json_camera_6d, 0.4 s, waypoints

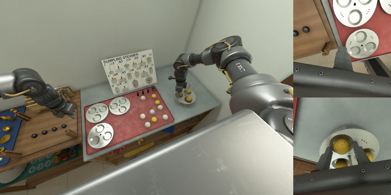R 268 -34 849, 19 64 75, 39 -74 54, 52. L -423 111 608, 0 59 81, 99 11 -8, 0. Base. Head -22 54. Camera 746, 0 -58 -81
{"right": {"position": [0.268, -0.034, 0.849], "rotation": [-0.900, -0.193, 0.392, 0.394, -0.744, 0.539], "gripper": 0.052}, "left": {"position": [-0.423, 0.111, 0.608], "rotation": [0.139, -0.802, 0.580, 0.990, 0.114, -0.080], "gripper": 0.000}, "base": [0.000, 0.000, 0.000], "head": [-0.382, 0.948]}

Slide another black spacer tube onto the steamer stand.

{"right": {"position": [0.251, -0.052, 0.824], "rotation": [-0.884, -0.265, 0.385, 0.442, -0.741, 0.506], "gripper": 0.052}, "left": {"position": [-0.423, 0.111, 0.608], "rotation": [0.139, -0.802, 0.580, 0.990, 0.114, -0.080], "gripper": 0.000}, "base": [0.000, 0.000, 0.000], "head": [-0.383, 0.948]}
